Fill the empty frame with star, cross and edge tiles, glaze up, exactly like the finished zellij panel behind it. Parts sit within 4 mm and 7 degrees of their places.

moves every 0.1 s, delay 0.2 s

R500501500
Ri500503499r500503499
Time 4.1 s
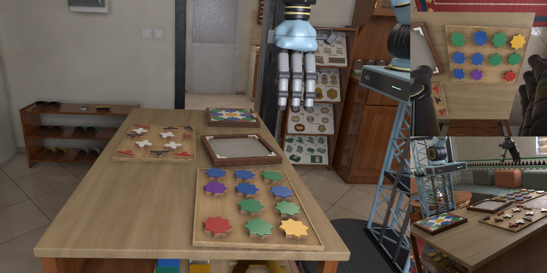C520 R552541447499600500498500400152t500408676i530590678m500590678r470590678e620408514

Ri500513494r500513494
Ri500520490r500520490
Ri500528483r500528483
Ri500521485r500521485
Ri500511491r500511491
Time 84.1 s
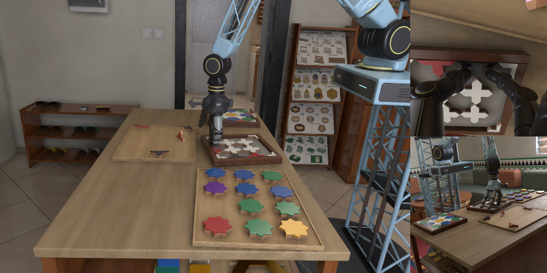C520 R512605533500600500481500598022t500476676i530625657m500521679r470624657e563435515

R499491500500499500500
R496488502500497500500
R491486506500494500500
R482487512500489500500
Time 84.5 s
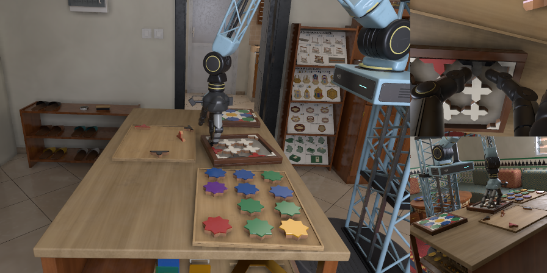C520 R512603534500600500480500598022t500476676i530625657m500521679r470625657e564433514

R473490517500484500500
R465495522499481500500
R460499524499481500500
R459501526500482500500e486515519
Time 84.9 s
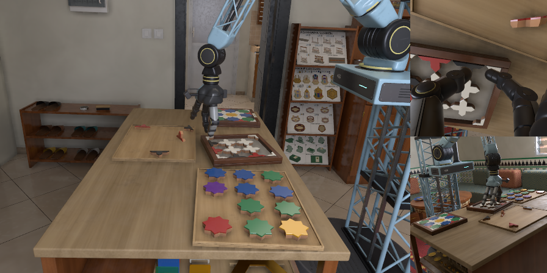C520 R505597538500600500466500594022t500476676i530625657m500521679r470625657e564432518

R459502526500482500500e486516518
R459501525500481501500
R459502526500481501500
R459502526500481501500
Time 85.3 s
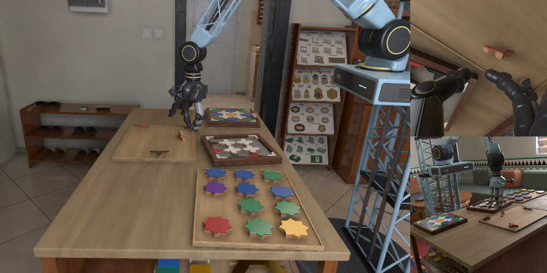C520 R488597548501600500442500581022t500476676i530625657m500521679r470625657e557439527

R459502526500482501500
R459502525500482501500
R459502526500482501500
R459502525499481501500
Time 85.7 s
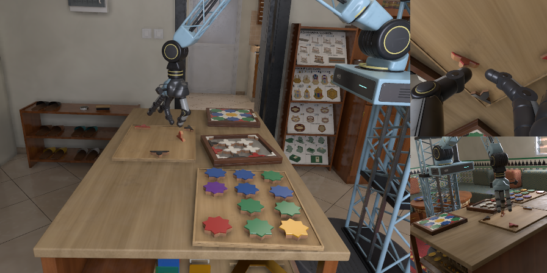C520 R471597559501600500421500562022t500476676i530625657m500521679r470625657e551449537

R459502525499481501500
R459504526500482501500
R460506525500482501500
R463509522500482501500
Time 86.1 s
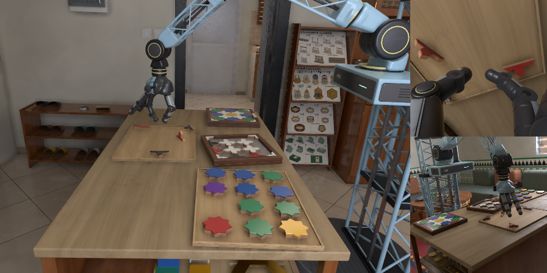C520 R453597569501600500407501538022t500476676i530625657m500521679r470625657e544462547

R468512520500482501500
R477515514500486501500
R486515508500492501500
R494510504500497501500
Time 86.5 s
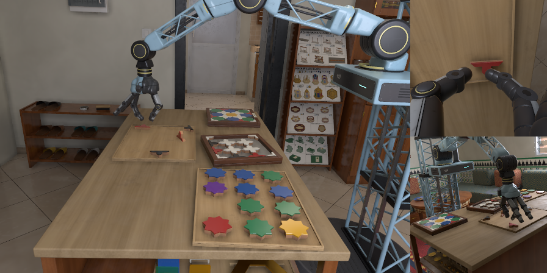C520 R438600579501600500401501512022t500476676i530625657m500521679r470625657e539481556

R498504501500499501500
hold
hold
R501505500t500502500m500497500
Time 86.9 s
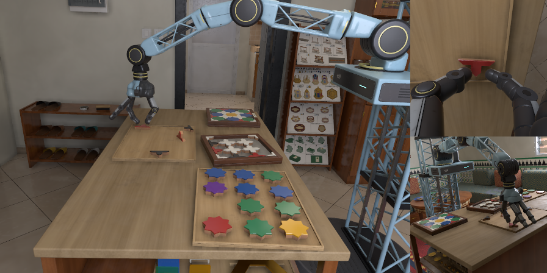C520 R434604581501600500400501505022t500476676i530625657m500521679r470625657e537490559

R501508501t500505500m500494500
R501509501
R500506501t500505500m500494499
R500504500t500505500m500494499
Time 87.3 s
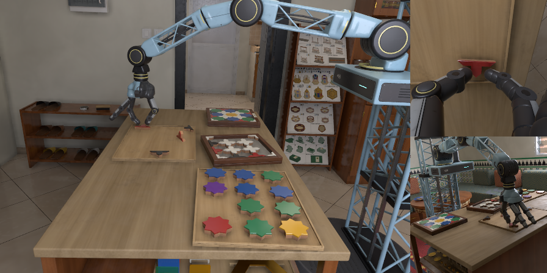C520 R434605581500600500400500505017t500478676i530625657m500519679r470625657e537490559

Rt500505500m500494500
Rt500499500m500495500
Rt500505498i500499501m500493497r500499500
Ri500498502r500498502
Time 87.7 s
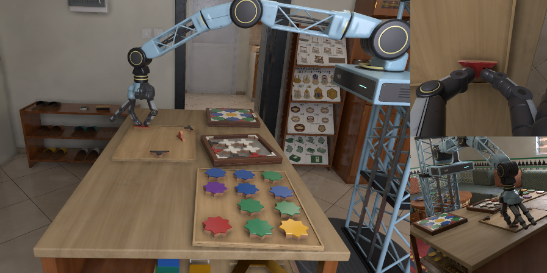C520 R434606582500600500400500505007t500483676i530625657m500513678r470625657e537491559

Rt500507498i500497503m500492497r500495504
Ri500497503m500494498r500494505
Rt500505498i500497503m500493497
R501503500t500504499i500497502m500492497r500495503
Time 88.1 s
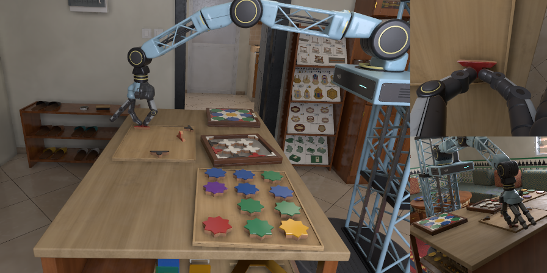C520 R434606582500600500400500505001t500486675i530623658m500509677r470623659e537491559

R501502500t500505499i500498502m500491496r500496503
Rt500505498i500498502m500489495r500496503
R501501500t500506498i500495503m500488495
R500500500t500507497i500498502m500487494r500497502
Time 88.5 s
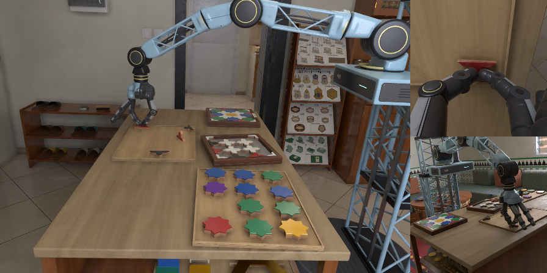C520 R434606582500600500400500505000t500488675i530619662m500509677r470615664e537491559

R500498500
R500494500t500508496i500503498m500485493r500497502
R501489499
R505485498500497500500t500510496i500501499m500483492r500497502
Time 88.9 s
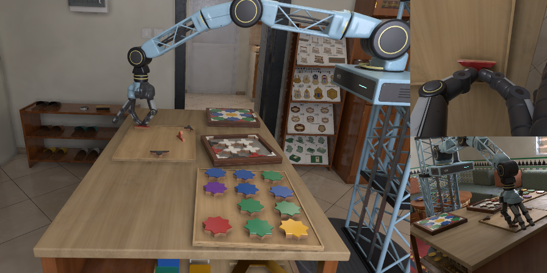C520 R434606582500600500400500505000t500487675i530614666m500509677r470612666e537490559

R511484496500494500500t500511495m500482491r500497502
R521485493500488500500i500499501m500481490
R532487489500483500500t500513494i500497502r500497502
R541492486500481500500m500479489
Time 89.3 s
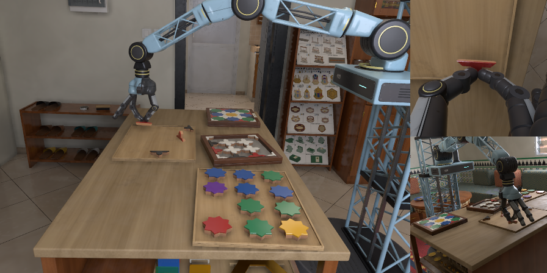C520 R437600581500600500400500500000t500487675i530616665m500508677r470609668e539483558

R547496484500481499500
R548499483500481499500t500515493i500496502m500477488r500497501
R549499483500480499500i500495503m500476487r500497502
R549499483500480499500t500516492i500494504m500475486r500497502
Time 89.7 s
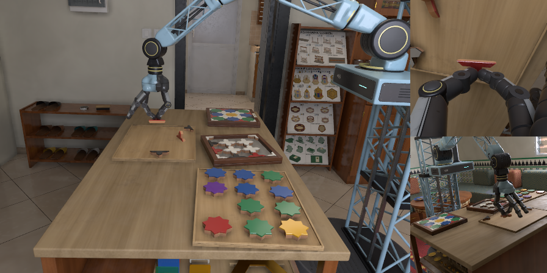C520 R452596575499600500403499475000t500487675i530613667m500508677r470607670e546462557

R549500484500481499500t500517492i500493504m500474485
R548500484500481499500
R548500484500481499500t500518491m500472484r500498501
R548500483499481499500t500519490i500497502m500471483r500497501
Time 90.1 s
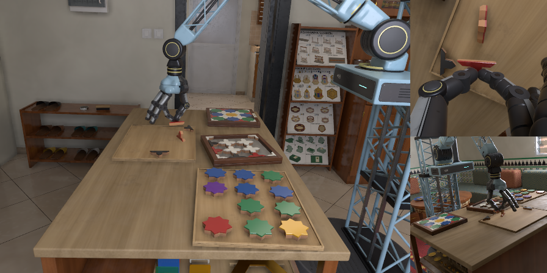C520 R473596568499600500415499448000t500487675i530606671m500508677r470604672e554446557

R549500483499481499500
R549500483500480499500t500520489i500496502m500469481r500497501
R548500484500480499500
R548500483500481499500t500522489m500467480r500498501
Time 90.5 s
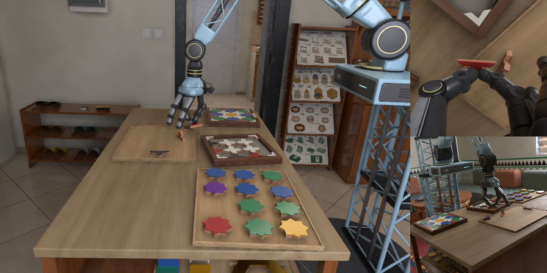C520 R493595561499600500433499426000t500487675i530602673m500508677r470600673e562434558

R548500484500481499500t500522488i500498501m500467479r500498502
R549499483500481499500t500523488i500497501m500466478r500497502
R548499483500481499500
R548500483500481499500
